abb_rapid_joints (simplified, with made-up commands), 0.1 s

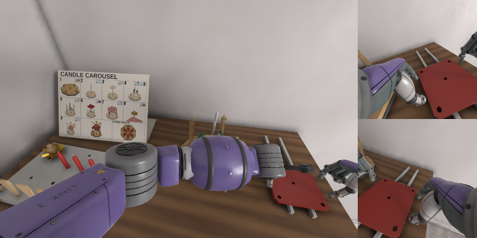R joints 71 75 -61 83 100 -34 4, 535 -408 844, 1 35 -94, 100 -4 0, 32, tips 15 14 125, 15 79 126, 6 43 74, -10 40 66. L joints 93 -6 -88 70 31 -61 91, 542 -228 844, -1 -34 -94, -100 4 0, 32, tips 15 -14 125, 16 -79 126, 6 -44 74, -10 -40 66. Torso joints 417. Base. Head 9 36. Camera 178 13 1313, 80 12 -59, 15 -99 0
T_ROB_R: MoveAbsJ [70.8,74.6,-60.7,82.7,99.6,-34.2,3.7], v10, fine, tool0;
T_ROB_R: g_MoveTo 32.2;
T_ROB_R: Set_thumb [15.0,14.1,124.7];
T_ROB_R: Set_index [15.0,79.5,125.5];
T_ROB_R: Set_middle [6.2,43.1,73.8];
T_ROB_R: Set_ring [-10.1,40.4,65.7];
T_ROB_L: MoveAbsJ [93.0,-6.4,-88.1,69.7,30.7,-61.4,91.1], v10, fine, tool0;
T_ROB_L: g_MoveTo 32.2;
T_ROB_L: Set_thumb [15.3,-14.1,124.6];
T_ROB_L: Set_index [15.6,-78.8,125.8];
T_ROB_L: Set_middle [6.4,-43.7,74.2];
T_ROB_L: Set_ring [-9.9,-40.4,66.1];
Set_torso [416.7];
Set_base [0.0,0.0,0.0];
Set_head [8.9,36.3];

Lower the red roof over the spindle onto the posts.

T_ROB_R: MoveAbsJ [69.4,73.8,-60.5,81.6,100.8,-32.7,1.3], v80, fine, tool0;
T_ROB_R: g_MoveTo 32.4;
T_ROB_R: Set_thumb [15.0,13.9,124.7];
T_ROB_R: Set_index [15.1,79.6,125.6];
T_ROB_R: Set_middle [6.2,43.1,73.9];
T_ROB_R: Set_ring [-10.4,40.4,66.1];
T_ROB_L: MoveAbsJ [91.9,-6.8,-88.5,68.4,29.7,-60.2,91.2], v80, fine, tool0;
T_ROB_L: g_MoveTo 32.1;
T_ROB_L: Set_thumb [15.4,-13.9,124.6];
T_ROB_L: Set_index [15.6,-78.2,125.8];
T_ROB_L: Set_middle [6.4,-43.1,73.7];
T_ROB_L: Set_ring [-9.8,-40.5,65.5];
Set_base [-0.2,-0.1,0.0];
